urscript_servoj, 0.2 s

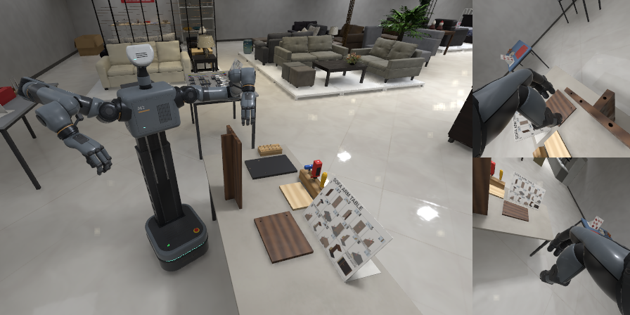R joints 26 125 -14 117 136 -51 -17, 498 -341 1286, 2 0 -100, 82 58 2, 45, tips 17 16 124, 26 78 124, 6 78 124, -15 78 121. L joints 13 79 20 121 97 -86 2, 489 338 1276, -1 0 -100, -82 57 1, 45, tips 17 -16 123, 26 -78 124, 6 -78 125, -15 -78 121. Torso joints 776. Base. Camera 1385 -337 1799, -68 47 -56, 57 82 -1
servoj([0.4512, 2.1730, -0.2378, 2.0365, 2.3684, -0.8928, -0.3034]) # right
rq_move(135) # right
set_thumb([0.017, 0.016, 0.124]) # right
set_index([0.026, 0.078, 0.124]) # right
set_middle([0.006, 0.078, 0.124]) # right
set_ring([-0.015, 0.078, 0.121]) # right
servoj([0.2203, 1.3850, 0.3423, 2.1069, 1.6996, -1.4954, 0.0268]) # left
rq_move(134) # left
set_thumb([0.017, -0.016, 0.123]) # left
set_index([0.026, -0.078, 0.124]) # left
set_middle([0.006, -0.078, 0.125]) # left
set_ring([-0.015, -0.078, 0.121]) # left
set_torso([0.776])
set_base([0.000, 0.000, 0.0000])

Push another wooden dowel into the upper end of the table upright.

servoj([0.4536, 2.1759, -0.2408, 2.0381, 2.3708, -0.8909, -0.3048]) # right
set_thumb([0.017, 0.015, 0.124]) # right
set_index([0.027, 0.077, 0.124]) # right
servoj([0.2190, 1.3846, 0.3443, 2.1083, 1.6994, -1.4958, 0.0273]) # left
set_index([0.027, -0.078, 0.124]) # left
set_ring([-0.015, -0.077, 0.121]) # left
set_base([0.000, 0.000, 0.1259])
